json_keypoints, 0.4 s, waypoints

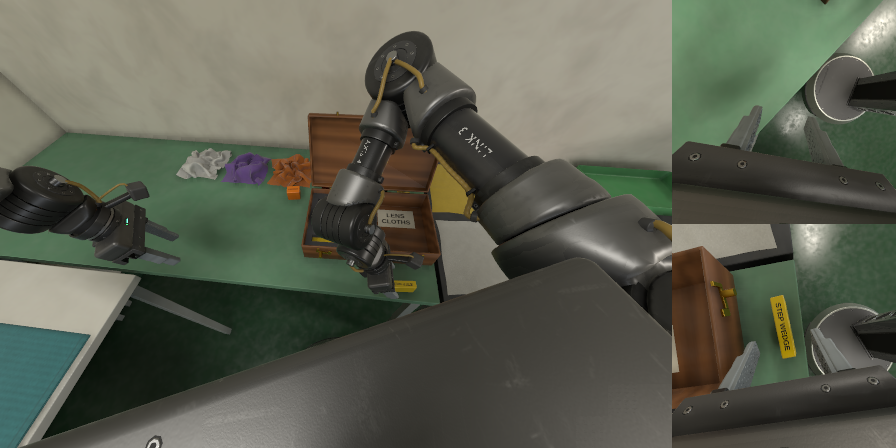R 273 -216 60, -15 -43 -89, -95 32 0, 68. L 452 259 173, 4 -34 -94, -99 -13 0, 56. Base. Camera 119 -21 613, 54 -17 -83, -29 -96 0
{"right": {"points": [290.5, -164.5, 167.2, 314.2, -230.4, 60.3, 231.1, -202.3, 60.5]}, "left": {"points": [447.2, 299.2, 286.0, 414.4, 253.7, 173.3, 489.7, 263.8, 172.9]}, "base": [0.0, 0.0, 0.000]}

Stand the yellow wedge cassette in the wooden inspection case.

{"right": {"points": [282.0, -186.6, 140.8, 292.9, -247.9, 34.0, 236.3, -229.3, 34.1]}, "left": {"points": [446.8, 298.8, 285.8, 414.0, 253.4, 173.1, 489.3, 263.5, 172.8]}}
